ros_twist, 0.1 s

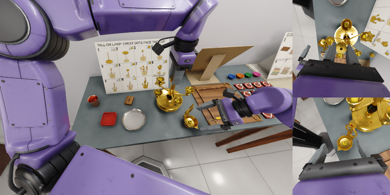R 382 -151 102, -10 64 -76, 99 16 0, 94. L 451 7 231, 0 0 -100, 92 40 0, 33. Base. Head 18 52. Camera 121 23 497, 59 19 -79, 31 -95 0

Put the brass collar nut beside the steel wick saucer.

right_twist: {linear: {x: 0.000, y: 0.000, z: 0.000}, angular: {x: 0.00, y: 0.00, z: 0.00}}
right_gripper: {position: 0.094}
left_twist: {linear: {x: -0.154, y: 0.013, z: -0.159}, angular: {x: -0.07, y: 0.06, z: -1.36}}
left_gripper: {position: 0.000}
cmd_vel: {linear: {x: 0.000, y: 0.000}, angular: {z: 0.00}}
head: {pan: 0.00, tilt: 0.00}
